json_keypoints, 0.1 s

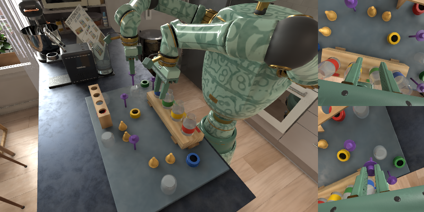R 500 -196 182, 1 0 -100, -24 -97 0, 16. L 461 -4 182, 18 0 -98, 0 -100 0, 37. Base. Camera 696 418 572, -35 -63 -69, -89 46 3
{"right": {"points": [499.0, -195.3, 302.1, 504.4, -178.4, 182.1, 495.6, -213.1, 182.1]}, "left": {"points": [439.3, -3.2, 300.0, 461.2, -31.9, 182.1, 461.2, 24.7, 181.9]}, "base": [0.0, 0.0, 0.000]}

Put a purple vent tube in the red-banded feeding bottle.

{"right": {"points": [472.1, -155.0, 331.4, 474.7, -141.3, 211.5, 468.8, -167.4, 211.4]}, "left": {"points": [483.0, 23.0, 286.6, 505.4, -1.2, 168.8, 505.4, 47.4, 168.8]}, "base": [0.0, 0.1, 0.000]}
